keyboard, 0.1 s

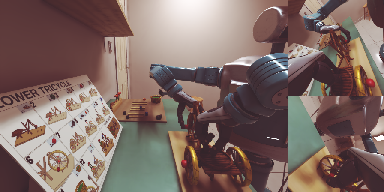R 183 249 485, -1 91 -42, 100 0 -2, 52, tips 16 17 124, 23 84 125, 3 83 125. L 172 228 310, 0 100 0, 49 0 -87, 0, tips 15 -38 124, 16 -56 125, 6 -44 74. Base. Camera 1121, 0 25 97, 100 1 0

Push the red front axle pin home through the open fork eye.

R> x15 thumb -1 -3 1 index -1 4 1 middle 0 2 0
